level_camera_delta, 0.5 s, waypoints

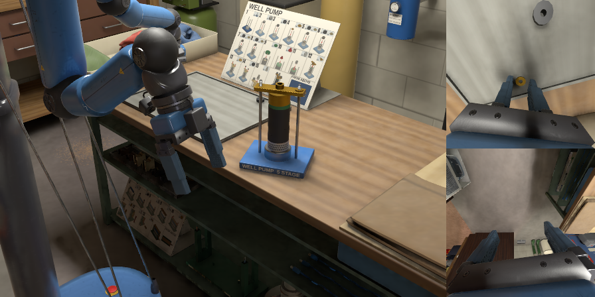R -50 506 817, 30 93 -21, 58 0 82, 94. L -196 762 1884, 0 100 0, -97 0 -25, 33. Base. Camera 794, -1 49 87, 100 2 0

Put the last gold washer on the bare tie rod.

R500500500 L501510500500500500481 B500500500
